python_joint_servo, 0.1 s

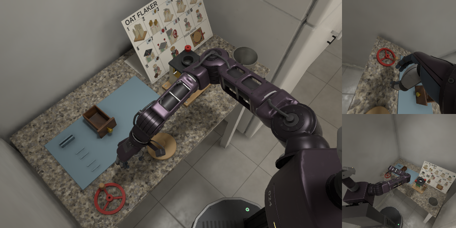R joints 56 61 -69 112 57 -59 31, 478 -199 146, -10 -2 -99, 92 38 -10, 36, tips 12 15 104, 20 63 105, 5 64 105, -8 34 56, -18 33 50. Torso joints 794. Base. Camera 361 116 1001, -1 -50 -87, -100 1 0
arm.servo_j([0.974, 1.067, -1.210, 1.960, 0.995, -1.030, 0.545])
arm.gripper.move(0.036)
arm.move_thumb(0.012, 0.015, 0.104)
arm.move_index(0.020, 0.063, 0.105)
arm.move_middle(0.005, 0.064, 0.105)
arm.move_ring(-0.008, 0.034, 0.056)
arm.move_little(-0.018, 0.033, 0.050)
torso.move(0.794)
base.move(0.000, 0.000, 0.000)

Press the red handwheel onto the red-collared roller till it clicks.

arm.servo_j([0.979, 0.889, -1.221, 1.817, 0.887, -1.093, 0.660])
arm.gripper.move(0.035)
arm.move_thumb(0.013, 0.015, 0.105)
arm.move_middle(0.005, 0.063, 0.105)
arm.move_ring(-0.009, 0.034, 0.056)
